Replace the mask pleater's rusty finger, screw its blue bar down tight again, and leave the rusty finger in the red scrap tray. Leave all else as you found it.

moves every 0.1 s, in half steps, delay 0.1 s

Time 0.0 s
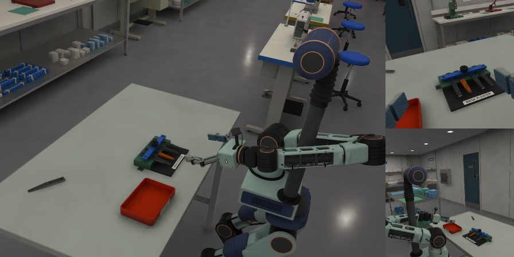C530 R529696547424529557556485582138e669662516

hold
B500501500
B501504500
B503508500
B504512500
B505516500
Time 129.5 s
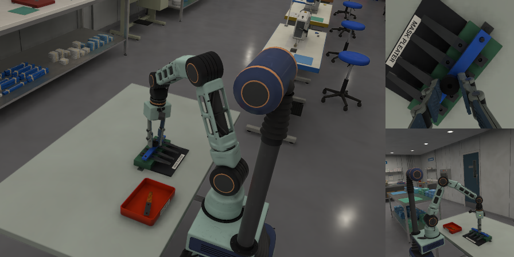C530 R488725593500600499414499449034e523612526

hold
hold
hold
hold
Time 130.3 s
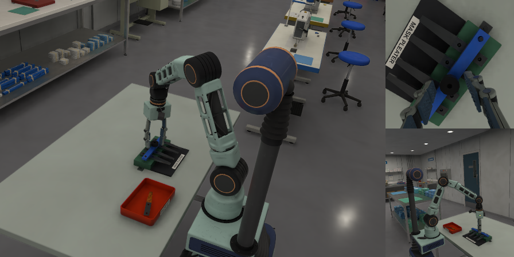C530 R488724593499600499413499451053e521612524

R500474500
R502452499506500504500
R504434494513500509500
R507428490520502515500
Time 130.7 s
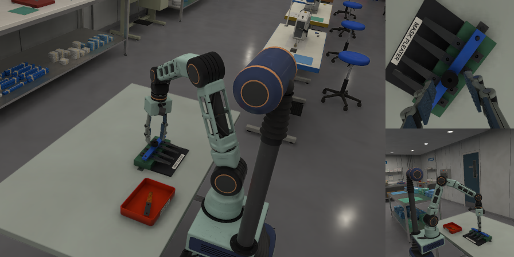C530 R488712592494600506413498451053e529608519

R507440492524502519500
R507452492527500520500
R507456492527498520500
R505462491522498519500
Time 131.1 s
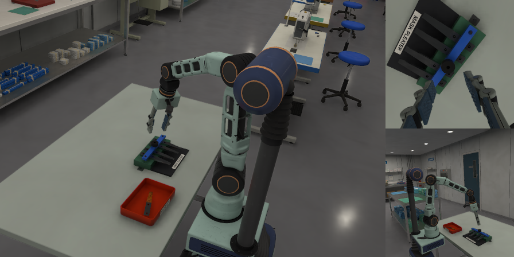C530 R490703590481595523413495450053e555604512

R504474494515500513500e575504491
R501486497509500505500e541504498
R497494499503500501500
hold
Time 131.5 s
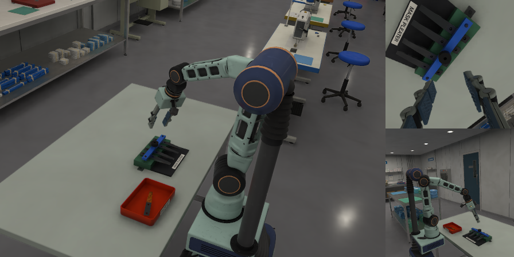C530 R490699589475592531414494450053e566604510

R500502500
hold
hold
hold
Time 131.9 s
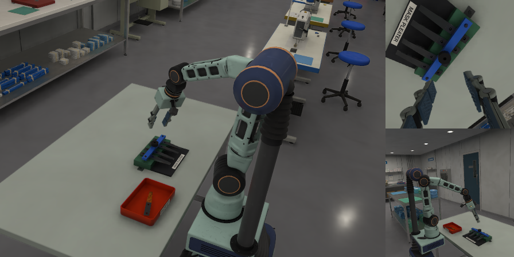C530 R490699589476592530414494450053e566604510

hold
hold
hold
hold
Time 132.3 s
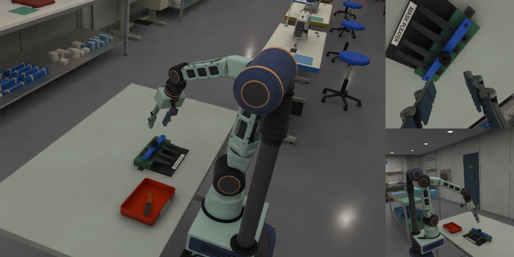C530 R490699589476592530414494450053e566604510

hold
hold
hold
hold
